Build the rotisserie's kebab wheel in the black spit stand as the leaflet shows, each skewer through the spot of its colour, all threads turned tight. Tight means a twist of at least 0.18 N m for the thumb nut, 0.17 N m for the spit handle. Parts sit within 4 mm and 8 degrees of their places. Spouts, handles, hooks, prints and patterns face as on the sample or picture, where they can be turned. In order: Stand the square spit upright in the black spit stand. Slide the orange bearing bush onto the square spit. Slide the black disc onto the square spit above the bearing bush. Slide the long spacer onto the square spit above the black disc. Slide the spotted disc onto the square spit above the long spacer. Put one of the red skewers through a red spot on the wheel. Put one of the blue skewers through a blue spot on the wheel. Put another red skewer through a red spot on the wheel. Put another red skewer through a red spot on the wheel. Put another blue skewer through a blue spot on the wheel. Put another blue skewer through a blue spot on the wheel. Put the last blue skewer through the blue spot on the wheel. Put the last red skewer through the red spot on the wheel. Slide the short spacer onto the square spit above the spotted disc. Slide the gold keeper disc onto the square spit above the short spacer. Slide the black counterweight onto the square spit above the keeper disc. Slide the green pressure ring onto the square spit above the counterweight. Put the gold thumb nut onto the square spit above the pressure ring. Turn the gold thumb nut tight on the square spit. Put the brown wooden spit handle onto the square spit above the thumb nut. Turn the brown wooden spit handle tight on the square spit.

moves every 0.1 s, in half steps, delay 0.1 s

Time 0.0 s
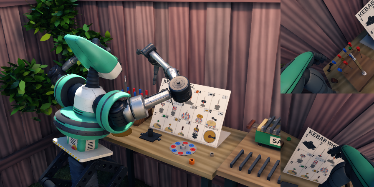C521 R524632659500600501574500568096t515488623i521606624m504606625r487607622l472604602e540614570 L451634716500600501426501433096t515512623i521394624m504394625r488393622l472396602e362632710

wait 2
Li501500500r500511501l500502501
Li502500500m501500500r500542494l502524507
Li502500500m502500500r502563467l506554496
Lr503551448l507561468
Lr502523457l505538455
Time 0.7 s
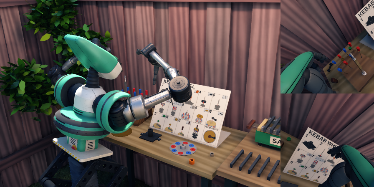C521 R524632659500600501574500568096t515488623i521606624m504606625r487607622l472604602e540614570 L451634716500600501426501433096t515512623i523395624m505394625r488450602l476438605e362632710

Ll501510466
Ll500499484
Lr500500498
Lr500499496l501500496 B495500500
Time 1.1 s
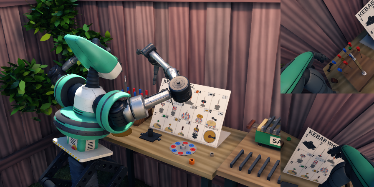C521 R524632659500600501574500568096t515488623i521606624m504606625r487607622l472604602e540614570 L451634716500600501426501433096t515512623i523394624m506394625r490461570l478461562e362632710

Lr500500498 B483500500
R497498497 L497498497r500500498 B467500499
Lr500500499 B453500499
B444500499
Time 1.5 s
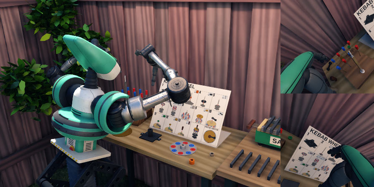C521 R518633654499600500574500568096t515488623i521606624m504606625r487607622l472604602e531614562 L445635711499600500426500433096t515512623i523394624m506394625r490460567l479461559e353633702

B442500499
B447500499
B457500500
B471500500
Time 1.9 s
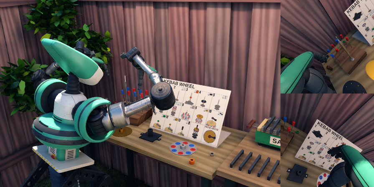C521 R499632637500600501574499567096t515488623i521606624m504606625r487607622l472604602e515614546 L427634693500600501426501433096t515512623i523394624m506394625r490460567l479461559e337632687

B487500500
hold
hold
hold
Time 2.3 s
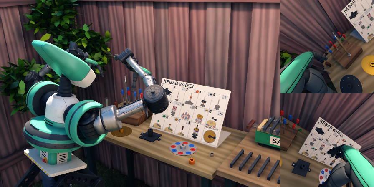C521 R496632634500600501574499567096t515488623i521606624m504606625r487607622l472604602e513614544 L424634690500600501426501433096t515512623i523394624m506394625r490460567l479461559e335633685

hold
hold
hold
hold
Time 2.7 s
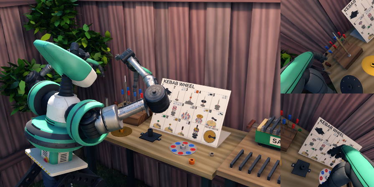C521 R496632634500600501574499567096t515488623i521606624m504606625r487607622l472604602e512614544 L423634690500600501426501433096t515512623i523394624m506394625r490460567l479461559e335632685

hold
hold
hold
R519506484502500501500 L506506502496498494500t500495501i501509501m500506500
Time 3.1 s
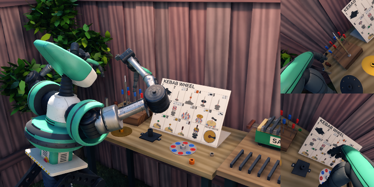C521 R496632634500600501574500567096t515488623i521606624m504606625r487607622l472604602e512614544 L424634691500600501426500433096t515512623i523394624m506394625r490460567l479461559e335632685

R543516465 L514516508491496490500t500489501i501514501m500511500
R566524446503500503500 L521524512487496484500t500489501i500514500m500512500
R578528436504500506500 L525524514486496482500t500487500i500511500m500512500
R584532432506500507500 L525528514485494479500t500488500i500512500m500512500
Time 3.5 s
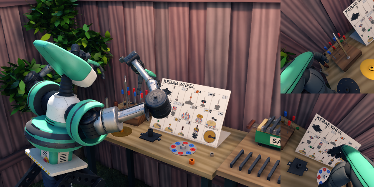C521 R506636626498600502574500567096t515488623i521606624m504606625r487607622l472604602e514621530 L427638692508599494427502431079t515501624i524410625m506405625r490460567l479461559e331634683

R584532432505500504500 L527530515483494478500t500488500i500513500m500512500
R584532432505500504500 L528534517483494478500t500487500i500512500m500512500
R584532432505500504500 L528534517483494478500t500489500i500507500m500512500
R586532433505500504500 L528534517483494478500t500490500i500505500m500510500
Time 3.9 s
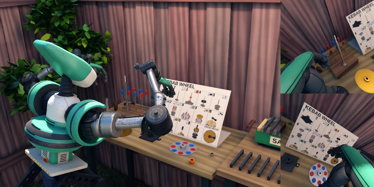C521 R524642612495600506574499568096t515488623i521606624m504606625r487607622l472604602e511629512 L434645695523596482430503428048t515486624i524425625m506421625r490460567l479461559e327635680

R586532433505500504500 L528532517483494478500t500498500i500504500m500505500
R584532432505500504500 L528534515483494478500t500497500m500503500
R584532432504502506500 L528534515481492478500t500499500i500501500
R584530432505502504500 L528534515481492478500t500489498i499505499m500506498r500499498l500500499
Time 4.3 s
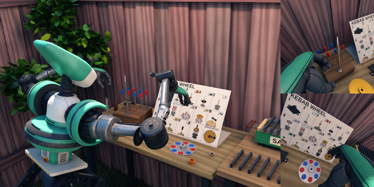C521 R541649598491599510574500568096t515488623i521606624m504606625r487607622l472604602e506634500 L440651698538588471434504425036t515480624i524429625m506428625r490460567l479461559e325635679

R580530437503500503500 L528534517483494476500t500499500i500501500m500501500r500500499l500500501
R565524448503500503500 L528536515483494476500t500493499i500503499m500503499r500500498l500500499
R544516463 L528536515483494478500t500503501i500497501m500497501r500500501l500500501
R522508481 L528536515483494478500
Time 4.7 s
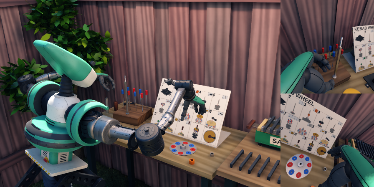C521 R557655586488599513574500567096t515488623i521606624m504606625r487607622l472604602e503635495 L447658700553576462438504422027t515474624i524432625m506432625r490460565l479461559e324636678

L528536515483494478500r500500501
L528534515481494478500
L529534513481494478500
L529536513483492478500
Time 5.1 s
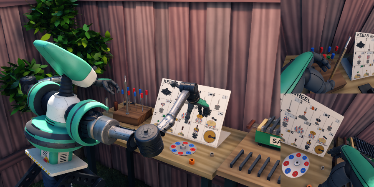C521 R558656585489599513574500567096t515488623i521606624m504606625r487607622l472604602e502635495 L454665703566561455442503419033t515477624i523429626m506429625r490460567l479461560e327639680

L530536512485494479500
L528534511484494481500
L527530508486494482500
L525524503488496487500
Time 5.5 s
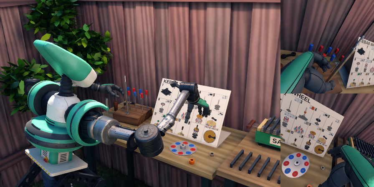C521 R558656585489599513574500567096t515488623i521606624m504606625r487607622l472604602e502635495 L460671706575545452446501416033t515477625i523429626m506429625r490460567l479461560e331643683

L522520498491496490500
L514510497
hold
hold
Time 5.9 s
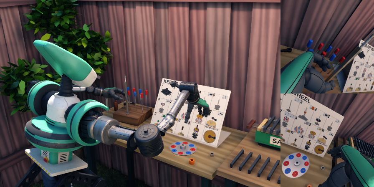C521 R558656585489599513574500567096t515488623i521606624m504606625r487607622l472604602e502635495 L464674705579537451447500415033t515477625i523429626m506429625r490460567l479461560e334646684

L498500499
L501500498t500496500i500504500m500503500
L514508492t500494500i500507500m500505500
L527512487501500498500
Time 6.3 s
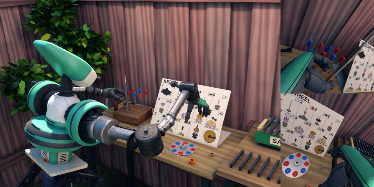C521 R558655585489599513574500567096t515488623i521606624m504606625r487607622l472604602e502635495 L465675705579538451447500415027t515474625i523433626m506432625r490460567l479461560e334646684

L521510489t500495500i500507500m500505500
Lt500496500i500507500m500505500
Lt500496500i500507500m500505500
Lt500495500i500507499m501505500
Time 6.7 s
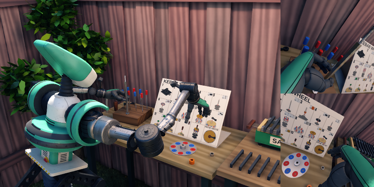C521 R558656585489599513574500567096t515488623i521606624m504606625r487607622l472604602e503635495 L468676703579537451447501415014t515468625i523441626m506438625r490460567l479461560e336647685

Lt500495500i500507499m501505500
Lt500495500i500507500m500505500
Lt500500499i500501500m500505500
Li499501499m500505500
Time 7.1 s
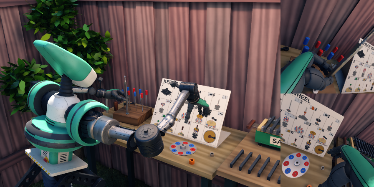C521 R558656585489599513574500567096t515488623i521606624m504606625r487607622l472604602e502635495 L468676704579537451447501415007t515466625i524445627m506443626r490460567l479461560e336647685

Lt500493498i499507498m500502499
Lt501482495i499508497m499504497r500500497l500500498
Lt502474492i498511496m499506496l501500497
Lt502474491i496513495m499508496r500500497
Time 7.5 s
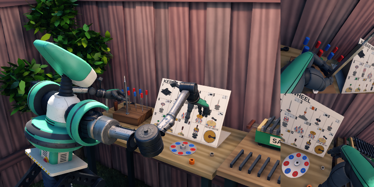C521 R558656585489599513574500567096t515488623i521606624m504606625r487607622l472604602e502635495 L468676704579537451447500415005t515465625i525446627m506444625r490460564l479461558e336647685

Lt502476491i496515494m499510495r500500497l501499497
Lt502478491r500500497
Lr500500497l500500498
Lt502477491r500500497l500500498
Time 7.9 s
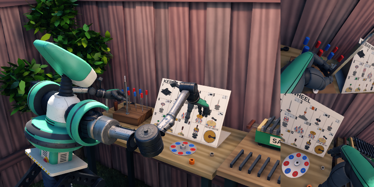C521 R558656585489599513574500567096t515488623i521606624m504606625r487607622l472604602e502635495 L468676704579537451447500415004t515465625i526447627m505445625r490460561l479460555e336647685

hold
L500494500m500509495r500499497l500499498
L500472500
L501446498e496480500
L502424494r500499499l500499498
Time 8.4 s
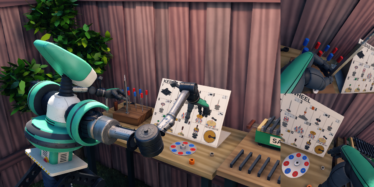C521 R558656585489599513574500567096t515488623i521606624m504606625r487607622l472604602e503635495 L468671704579537451447500415004t515465625i526447627m506445625r490459558l478459552e336645685

L508424486
L529448458500502500500
L550480425500504500500t504476491r499499499
L565496405500506500500
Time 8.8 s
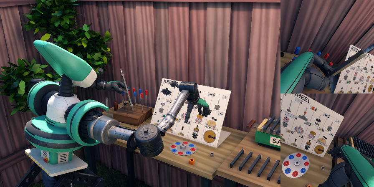C521 R558655585489599513574500567096t515488623i521606624m504606625r487607622l472604602e503635495 L473661695578538450446500416004t513464625i526448626m506443625r490458557l478458551e339644687

L566498401
L564496400499504497500t506476491r500499499
L564498400499506497500
L564498402500506500500e582536510
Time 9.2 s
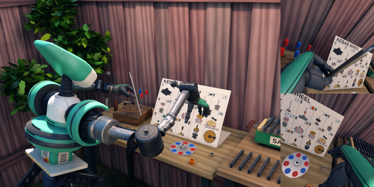C521 R558655585489599513574500567096t515488623i521606624m504606625r487607622l472604602e503635495 L487661674576537447443500418004t514465625i526448626m506443625r490457556l478458551e352652690

L564500402500506500500e588534504
L564506402500504500500e591538499
L559514407500504500500t507476491i494514494m499511495
L545522429500504500500
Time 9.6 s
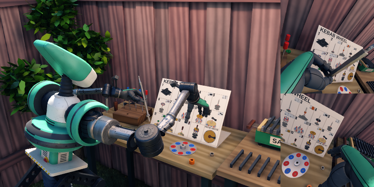C521 R558656585489599512574500567096t515488623i521606624m504606625r487607622l472604602e503635495 L500663654574537444440500420004t514465625i525448626m506443625r490457556l478458551e371660690

L527524457
L512518481
hold
L498498499
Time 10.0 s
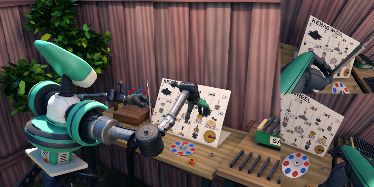C521 R558655585489599513574500567096t515488623i521606624m504606625r487607622l472604602e503635495 L504666649574537444439500421004t515465625i523447626m505445625r490457556l478458551e376664688

hold
hold
hold
L498500499497496503500
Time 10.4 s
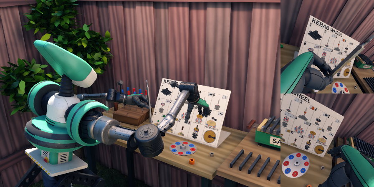C521 R558656585489599513574500567096t515488623i521606624m504606625r487607622l472604602e503635495 L504666648574537444439500421004t515465625i523447626m505445625r490457556l478458551e376664688

L496502500495492507500
L496500499495490507500
L498500499496490505500
L501502498
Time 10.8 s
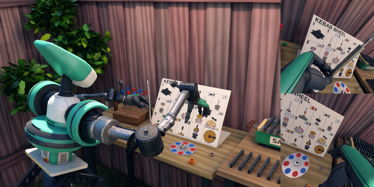C521 R558656585489599513574500567096t515488623i521606624m504606625r487607622l472604602e503635495 L503667649576538447444495417004t515465625i523447626m505445625r490457556l478458551e377665688

L500506500499498502500
L498506499
L498506499
hold
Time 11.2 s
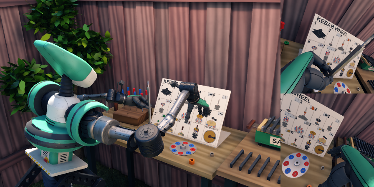C521 R558655585489599513574500567096t515488623i521606624m504606625r487607622l472604602e503635495 L503668648576539448445495417004t515465625i523447626m505445625r490457556l478458551e377666687

hold
Li497515494m500508496
hold
hold
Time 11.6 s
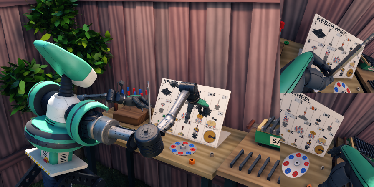C521 R558656585489599513574500567096t515488623i521606624m504606625r487607622l472604602e503635495 L503668649576539448445495417004t516465625i526447626m506445625r490457556l478458551e377666687

L500494500
L500488500t503476490i494516493
L500488500
hold
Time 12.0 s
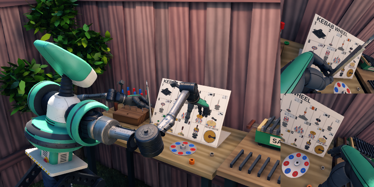C521 R558656585489599513574500567096t515488623i521606624m504606625r487607622l472604602e503635495 L503667649576539448445494417003t515465625i528449626m506445625r490457556l478458551e378665688

hold
Lt507477491i492514494m500510495
hold
hold
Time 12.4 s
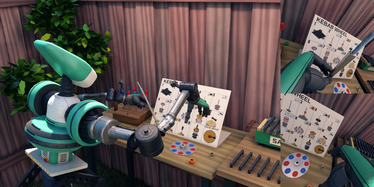C521 R558656585489599513574500567096t515488623i521606624m504606625r487607622l472604602e503635495 L503666649576539448445495417002t513464624i525449626m507444625r490457556l478458551e378665688

L498496499499494504500t509477491i495514494
L499496497498488510500e517490500
L498494495498482516500
L498494495497476518500
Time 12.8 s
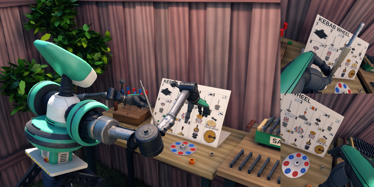C521 R558655585489599513574500567096t515488623i521606624m504606625r487607622l472604602e502635495 L503666649577543453452491413003t514464624i522447626m507445625r490457556l478458551e381664687

L498494495497472520500
L500492496496472522500t508476491m499507497
L500494496496474522500
L500494496496474522500
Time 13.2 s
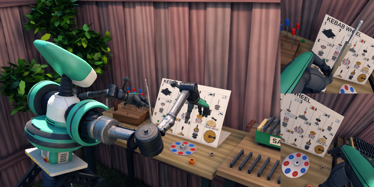C521 R558656585489599513574500567096t515488623i521606624m504606625r487607622l472604602e502635495 L503666649577554467472482406003t515464625i522446627m506446624r490457556l478458551e391662685

L498494495496474522500e557478486
L499492497498474521500
L499496497499480515500
L499496497498486510500
